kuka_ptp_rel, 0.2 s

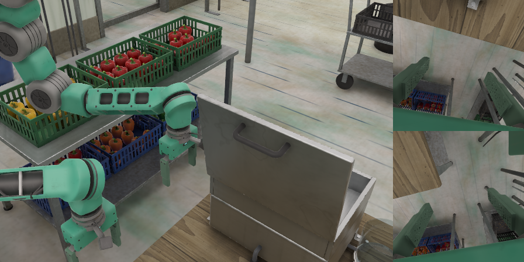R joints -35 12 4 84 137 123 172, 401 49 974, 0 0 -100, 0 -100 0, 104. L joints 24 -17 24 94 136 125 112, 354 393 974, 0 0 -100, 0 -100 0, 104. Torso joints 513. Base. Camera 945 -258 1759, -51 63 -59, 77 63 0

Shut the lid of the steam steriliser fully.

R: PTP_REL {A1 0.02, A2 -0.21, A3 0.03, A4 0.19, A5 -0.07, A6 0.10, A7 -0.08}
L: PTP_REL {A1 -0.06, A2 -0.17, A3 -0.03, A4 0.13, A5 0.04, A6 -0.03, A7 0.08}
SET_base({forward 12.8, left 29.0, turn_left -0.03})
